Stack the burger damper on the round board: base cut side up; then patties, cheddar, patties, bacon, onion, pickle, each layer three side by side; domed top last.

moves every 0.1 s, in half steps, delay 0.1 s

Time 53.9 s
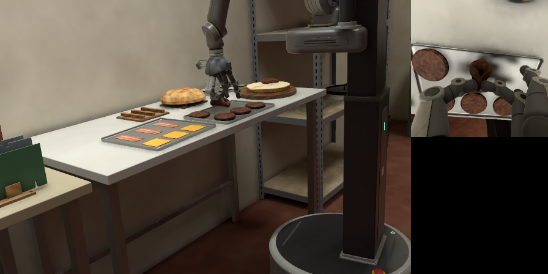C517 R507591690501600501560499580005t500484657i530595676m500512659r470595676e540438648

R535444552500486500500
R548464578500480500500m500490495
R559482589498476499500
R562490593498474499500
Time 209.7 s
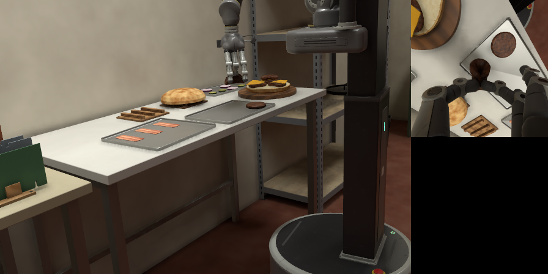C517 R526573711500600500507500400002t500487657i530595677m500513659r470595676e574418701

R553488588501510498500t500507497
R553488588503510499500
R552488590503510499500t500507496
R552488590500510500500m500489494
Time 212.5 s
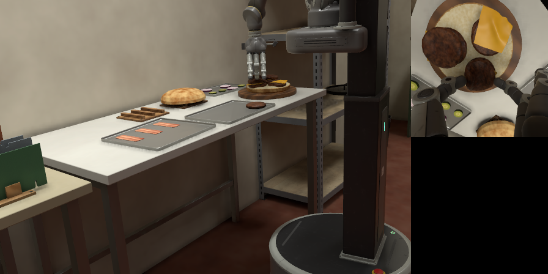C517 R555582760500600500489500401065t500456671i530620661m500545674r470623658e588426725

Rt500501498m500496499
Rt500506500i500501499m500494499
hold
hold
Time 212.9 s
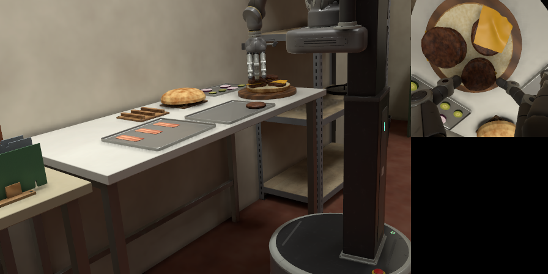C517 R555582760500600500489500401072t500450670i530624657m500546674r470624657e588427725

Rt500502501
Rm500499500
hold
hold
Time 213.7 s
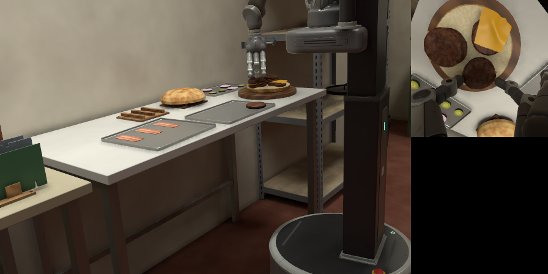C517 R554580760500600500489500401067t500454671i530624657m500544674r470624657e589425724

R502444501
R500456500
R500476500
hold
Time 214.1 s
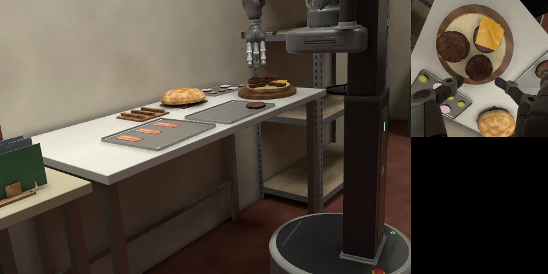C517 R555568760500600500489500401067t500454671i530624657m500544674r470624657e594419717

R500500500
hold
hold
B495500507
B485500522
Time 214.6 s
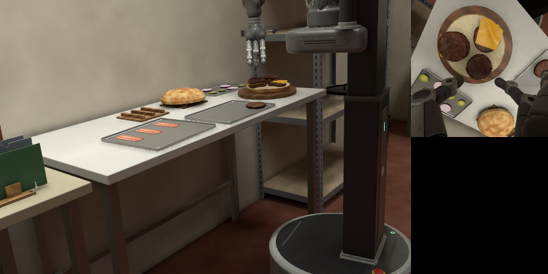C517 R555567760500600500489500401067t500454671i530624657m500544674r470624657e595419716

R501498498 B473499540
R503496495 B464498553
R500498496 B459498558
B461498554
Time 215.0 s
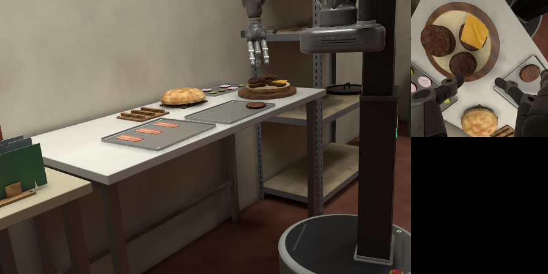C517 R553567743500600500502500400066t500454671i530624657m500544674r470624657e598419708

B469499545
B479499530
hold
R500500504
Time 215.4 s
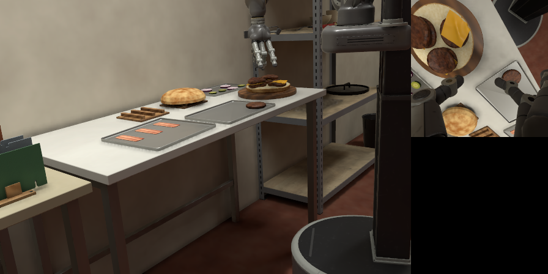C517 R555567729500600500514500401066t500454671i530624657m500544674r470624657e604419697

hold
R500500500
hold
hold
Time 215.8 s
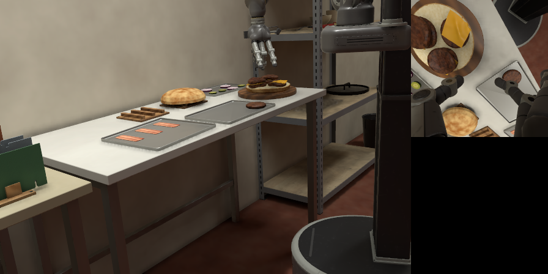C517 R555567730500600500514500401066t500454671i530624657m500544674r470624657e604419697

hold
R497492494500508500500t500495504m500505504
R496486484500518500500t500489504m500511504
R492496470500534500500
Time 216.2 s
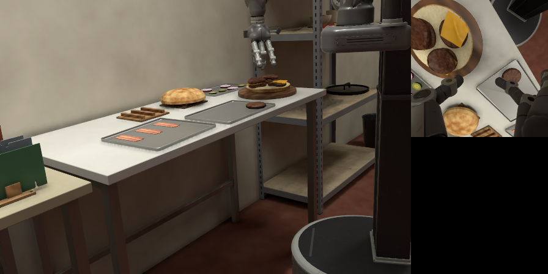C517 R554566729500600500509500400073t500451673i530624657m500547676r470624657e605418696

R487510458500548500500m500505501
R484518452500558500500
R483518449500562500500
R484518447500562500500
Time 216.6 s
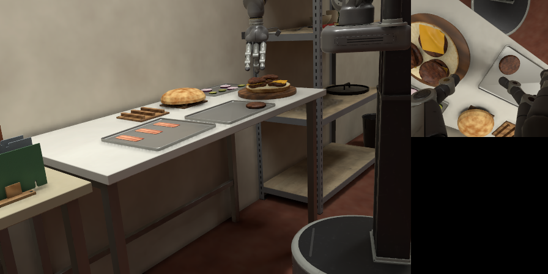C517 R551568719500600500471500404087t500444675i530624657m500554678r470624657e601417691

R484518447500562500500
R484520447500564500500
R482520446500564500500
R482520446499562502500
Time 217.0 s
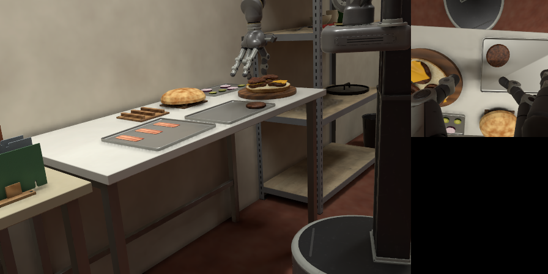C517 R548572708500600500429501430087t500443675i530624657m500554678r470624657e593418685

R484522447499562502500
R485530450500560500500
R486536455500552500500
R488534468500538500500
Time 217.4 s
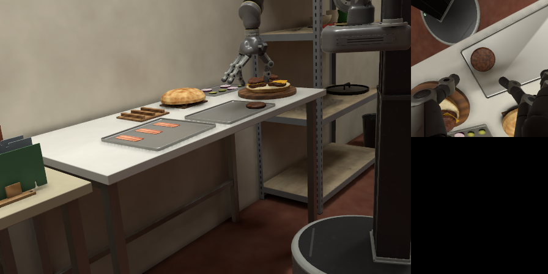C517 R544578696500600500405500469087t500443675i530624657m500554678r470624657e585420678

R493526480499526502500
R496514491499512502500
hold
hold
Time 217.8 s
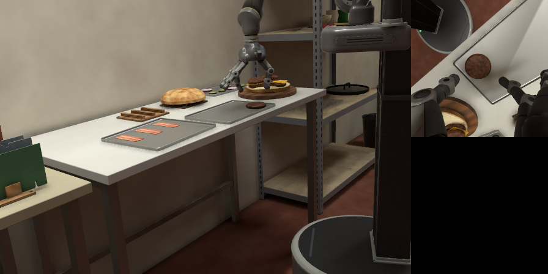C517 R543583692500600500401500486087t500443675i530624657m500554678r470624657e578423676

hold
R503520495500504500500
R505542491500508500500
R505560491500508500500
R504566493500508500500
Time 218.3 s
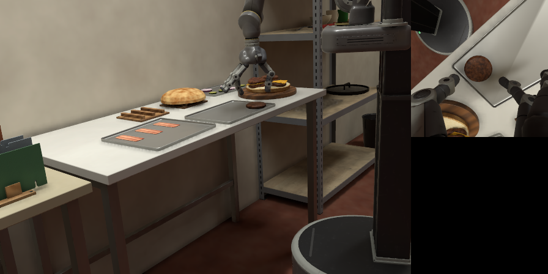C517 R543588691500600500401500489087t500443675i530624657m500554678r470624657e575426677

R503554495
R501534498
R500516500
hold
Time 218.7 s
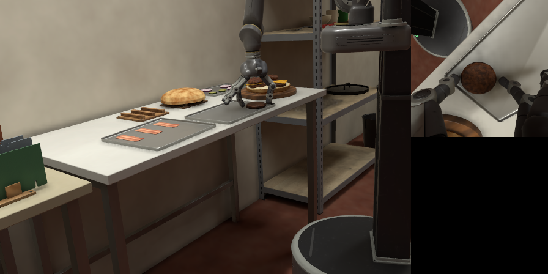C517 R544599690500600500400500492088t500443675i530624657m500554678r470624657e566435680

hold
Rt500505500m500496500
Rt500506500m500495500
Rm500495500
Rt500505500m500495500
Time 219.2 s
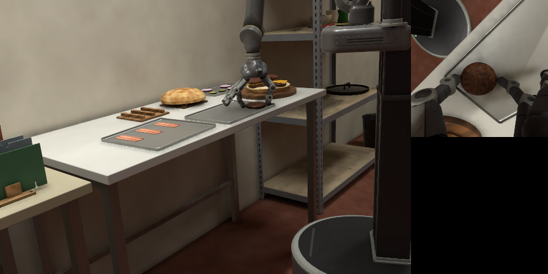C517 R544600690500600500400500492080t500447675i530624657m500551678r470624657e566435680

Rt500505499m500495498
Rt500505498m500495497
Rt500505496m500493492
Rt500507493
Rt500506493m500494493
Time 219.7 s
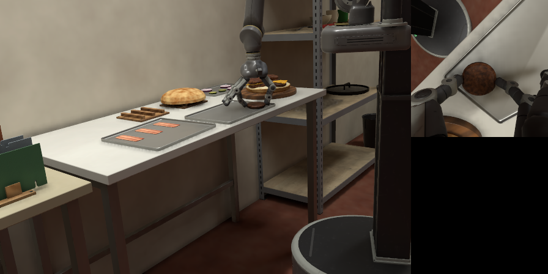C517 R544600690500600500400500492069t500452673i530624657m500544672r470624657e566435680

Rt500506492m500493492
Rt500506493m500493492
Rm500493493
Rt500504497m500493496
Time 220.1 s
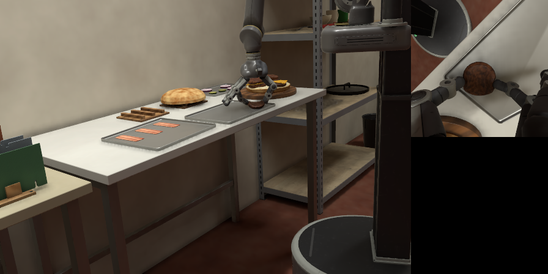C517 R544600690500600500400500492057t500458664i530624657m500539663r470624657e566435680

Rt500501502m500493498
Rt500497506m500494499
hold
Rt500499503
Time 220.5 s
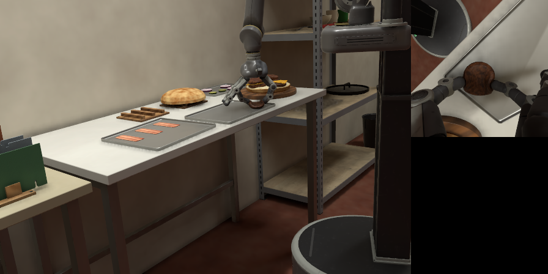C517 R544600690500600500400500492055t500456666i530624657m500534661r470624657e566435680

hold
hold
Rm500501500
Rt500510493i500499502m500497499r500499501
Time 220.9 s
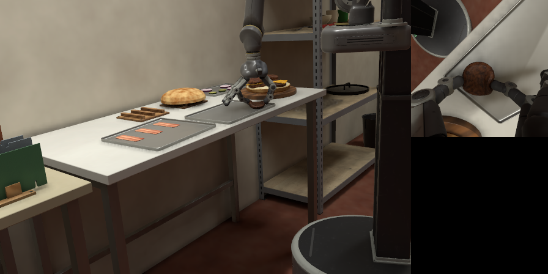C517 R544600690500600500400500492056t500454669i530624657m500534661r470624657e566435680

Rt500513492i500496504m500492497r500495504
Rt500514492i500493506m500487496r500493506
Rt500510494i500493506m500488495r500492506
Rt500507495i500492506r500492506
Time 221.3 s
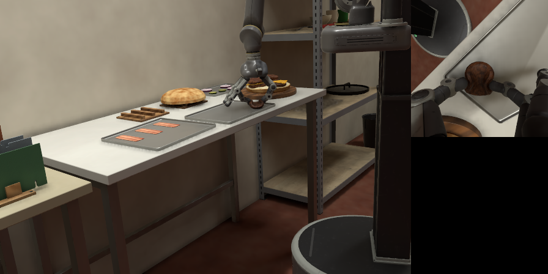C517 R544600690500600500400500492040t500465661i530620661m500528659r470619662e566435680

Rt500505495i500492506m500493498r500492506
Rt500504497i500492506r500492505
R502504501t500508498i500492505m500490499r500492505
Ri500492505r500492505
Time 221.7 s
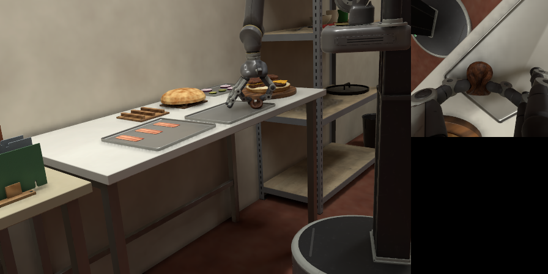C517 R544600690500600500400500492030t500470656i530610668m500523656r470609669e566435680

R501504498499500502500i500493504r500492505
R501506498t500506499i500493504m500494499r500492504
R502508501501500503500t500506499m500494499r500495502
R502508501500500504500i500496502r500496501
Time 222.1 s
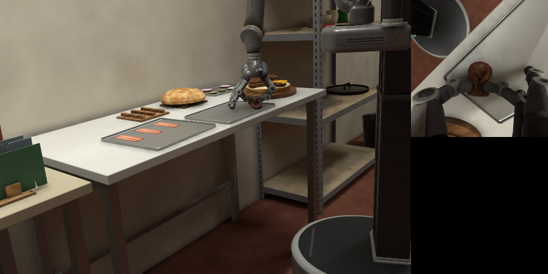C517 R544600690499600500400499492017t500475655i530601674m500516655r470599675e566435681

R502508501500500504500t500506500i500497501m500494500r500496501
R502510501500500504500
R500512500500500504500t500506500i500497501m500494500
R498510499500500504500t500506499i500497501
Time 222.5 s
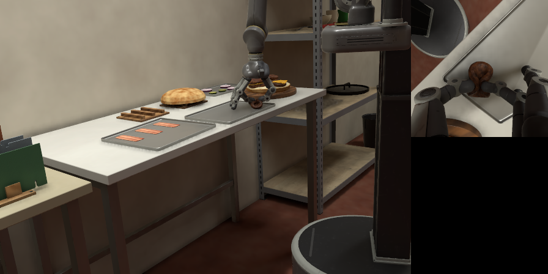C517 R544601690495600500400495492012t500478656i530597675m500513655r470594676e567435683

R497510501500500504500t500506499m500494500
R500512500t500506499
R500512500499500502500m500494499
R498512499499500502500t500506499m500494499
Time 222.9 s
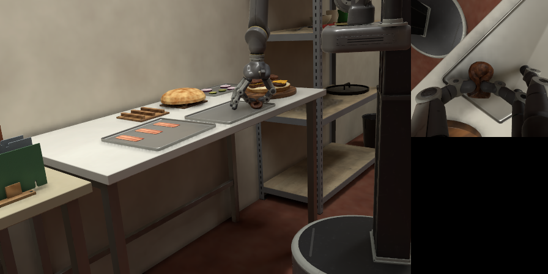C517 R544602690493600500401493492008t500480655i530595676m500512656r470594676e567436685

R498512499499500502500
R497510501499500502500m500494499
R497510501
hold
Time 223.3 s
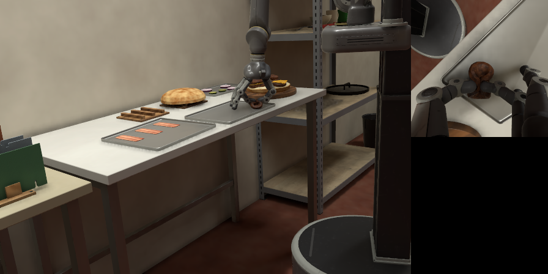C517 R544602690491600499401491492007t500482655i530595676m500512656r470594676e568436687

hold
R497508501
R499506502
R500504500m500493499
R498502499t500505500
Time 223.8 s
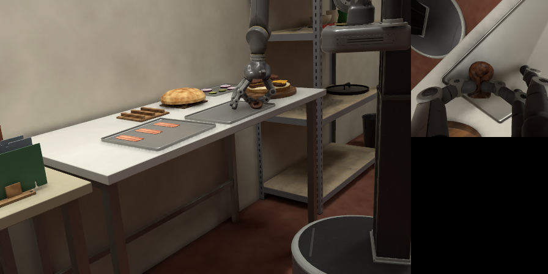C517 R544601690491600499401491492006t500482655i530595676m500511656r470594676e568436687

R497500501
R497498501t500506499m500492497
R500496500m500492497
R500492500
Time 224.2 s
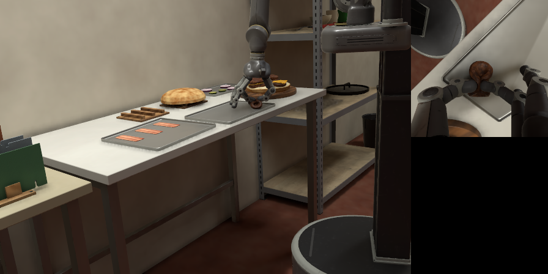C517 R544600690491600499401491492005t500483656i530595676m500511657r470594676e569435686

R497478501501500494500m500492497
R497462501501500487500t500506498m500491496
R499442502501500487500
R505424512502498492500t500507498m500491496
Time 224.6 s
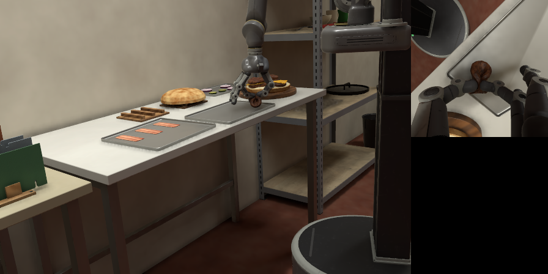C517 R544594690497600500400497492003t500484656i530595676m500510658r470594676e571431681

R518422533500492496500
R533430556499488497500m500491495
R541452577500484500500t500507497m500490495
R548472590500480500500e546486536
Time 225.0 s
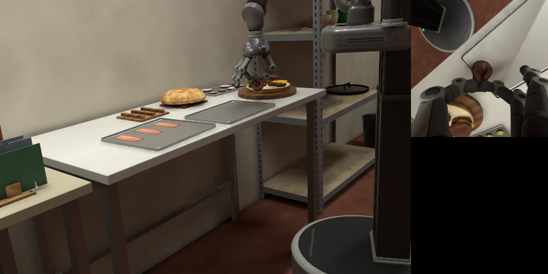C517 R549578699500600500401500485001t500485657i530595676m500510659r470594676e584420678

R550482593501478498500
R549482595501478498500m500489495
R552482594500478500500
R552482594500478500500t500507496m500489494
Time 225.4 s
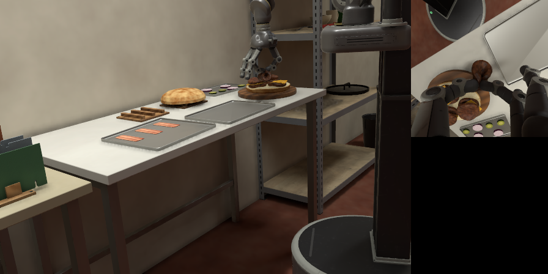C517 R560573720500600500405500468000t500486658i530595676m500509660r470594676e595418686

R550480593501478498500
R549480592501478498500
R548482590500480500500
R546486581500482500500
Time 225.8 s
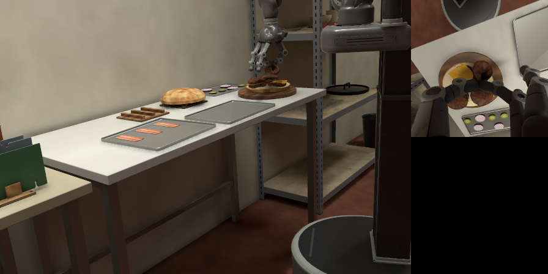C517 R571569741500600500412500452000t500486658i530595676m500509660r470594676e604418695

R533496558501486498500
R519506536503492499500
R507508516
hold
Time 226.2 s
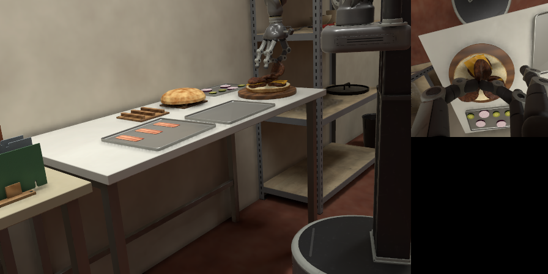C517 R578569752500600500417500445000t500486657i530595676m500509659r470594676e609420702

hold
hold
hold
hold
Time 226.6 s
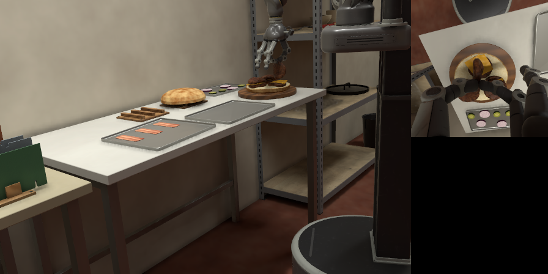C517 R578569752500600500416500445000t500486657i530595676m500509659r470594676e608420702

hold
hold
hold
hold
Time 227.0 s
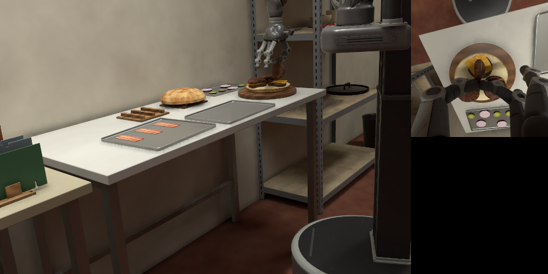C517 R578569752500600500416500445000t500486657i530595676m500509659r470594676e608420702

hold
hold
hold
hold
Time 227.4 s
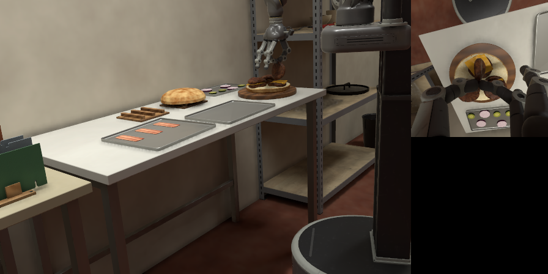C517 R578569752500600500416500445000t500486657i530595676m500509659r470594676e608420702

hold
hold
hold
hold
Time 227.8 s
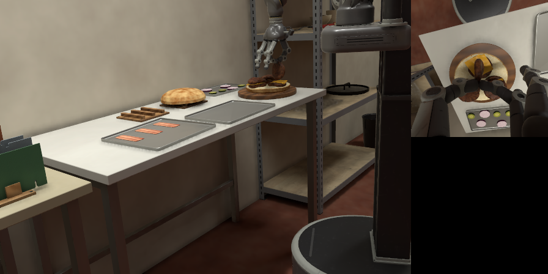C517 R578569752500600500416500445000t500486657i530595676m500509659r470594676e608420702

hold
hold
hold
hold
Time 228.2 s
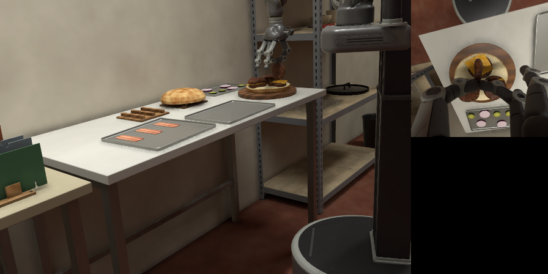C517 R578569752500600500416500445000t500486657i530595676m500509659r470594676e608420702

hold
hold
hold
hold
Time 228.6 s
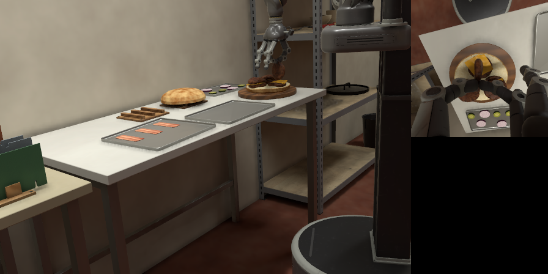C517 R578569752500600500416500445000t500486657i530595676m500509659r470594676e608420702

hold
hold
hold
hold
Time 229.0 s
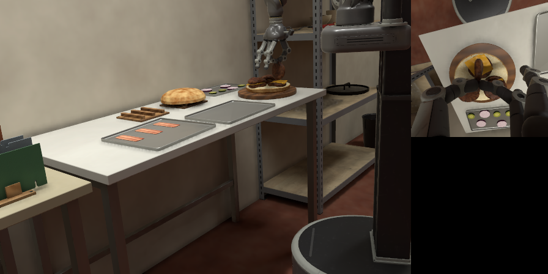C517 R578569752500600500416500445000t500486657i530595676m500509659r470594676e608420702

hold
hold
hold
hold
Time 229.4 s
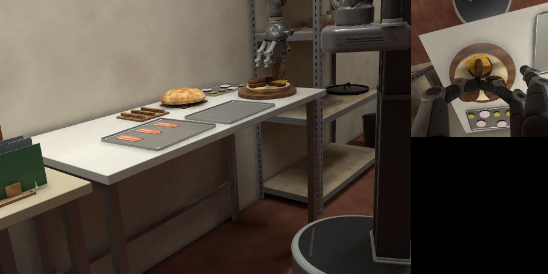C517 R578569752500600500416500445000t500486657i530595676m500509659r470594676e608420702

hold
hold
R484500491498498499500
R468502484
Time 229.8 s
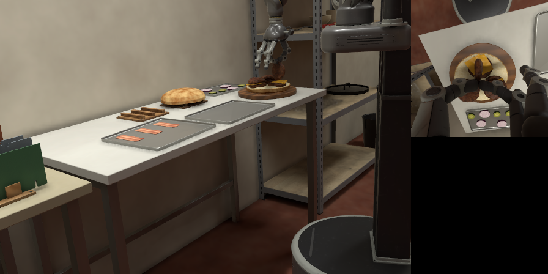C517 R578569752500600500417500445000t500486657i530595676m500509659r470594676e608420702

R459506479
R464510482
R486514492
R507516504
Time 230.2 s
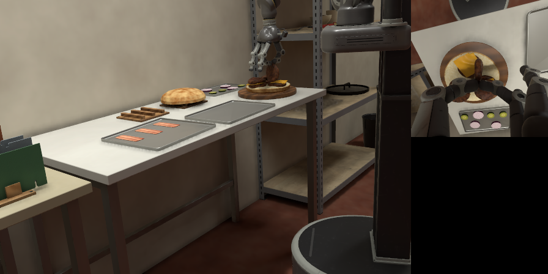C517 R570571748500600500417500444000t500486657i530595676m500509659r470594676e604421701

R522514515
R528510520
R530512520
R530516520
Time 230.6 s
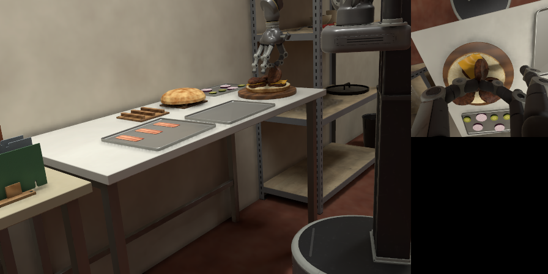C517 R575574752500600500417500444000t500486657i530595676m500509659r470594676e605423705

R527520518
R522524515
R517528510
R512528507
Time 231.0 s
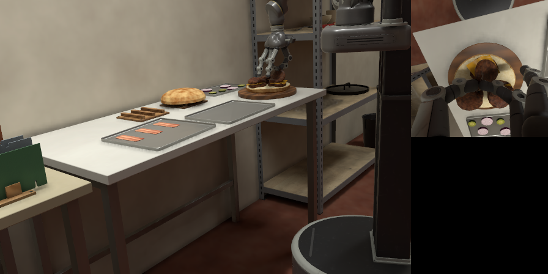C517 R580579755500600499417500444000t500486657i530595676m500509659r470594676e607425709

R505518503
R502506501
hold
hold
Rr500501500
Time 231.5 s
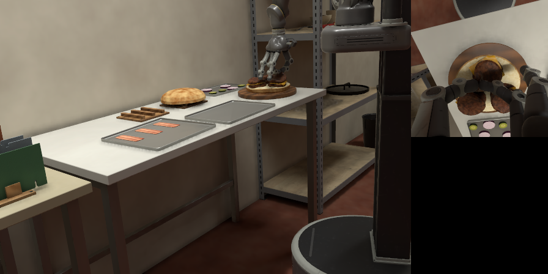C517 R581582756500600499417500444000t500486657i530595676m500508659r470594676e606428712

Rt500500498i500508496m500498497r500508497
Rt500488501i500520489m500514500r500519490
Rt500479502i500522487m500524501r500522487
Rt500478502i500519487m500524502r500519487
Rt500486501i500513490m500514501r500513490
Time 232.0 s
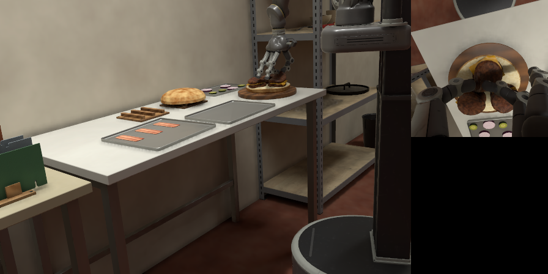C517 R581582756500600500417500444020t500477658i530612667m500520659r470612667e606428712

hold
hold
Rt500499500
Rt500501499
